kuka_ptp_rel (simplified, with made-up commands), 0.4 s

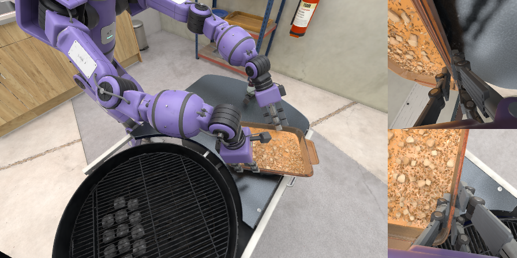R joints 87 40 -20 43 52 -75 171, 855 -259 72, 38 17 -91, 27 -96 -6, 9. L joints 105 24 -75 31 79 -39 53, 913 -25 66, 60 -25 -76, -19 88 -43, 9. Torso joints 410. Camera 828 -577 624, -30 54 -79, 89 46 -2

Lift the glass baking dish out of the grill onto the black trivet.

R: PTP_REL {A1 0.13, A2 -0.42, A3 0.00, A4 -1.15, A5 -0.07, A6 0.64, A7 -0.51}
R: GRIP(0.5)
L: PTP_REL {A1 -0.29, A2 -0.82, A3 0.41, A4 -1.54, A5 0.45, A6 0.31, A7 -1.27}
L: GRIP(0.0)
